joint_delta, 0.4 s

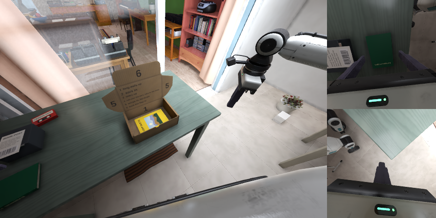R joints 107 73 -104 103 95 -91 -25, 427 -397 931, 0 0 -100, 82 -57 0, 0. L joints 103 103 -107 112 86 -87 -58, 303 515 867, 0 0 -100, -93 -37 0, 128. Torso joints 333. Base. Head -12 49. Camera 146 -16 1300, 65 -14 -75, -21 -98 0

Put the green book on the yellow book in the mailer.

R500500500500500500500501 L477488474491489548505500 B500500500 E500500
